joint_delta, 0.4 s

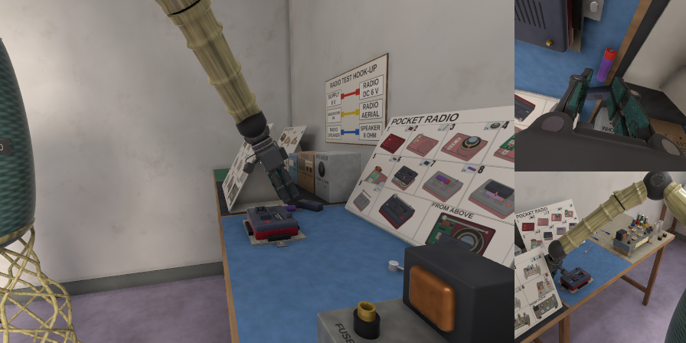R joints 119 -15 45 85 -79 -39 81, 759 313 59, 41 11 -91, -26 97 0, 36. Torso joints 603. Camera 755 -439 239, -11 98 -15, 99 10 -5

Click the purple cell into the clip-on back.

R494502501500490499507500
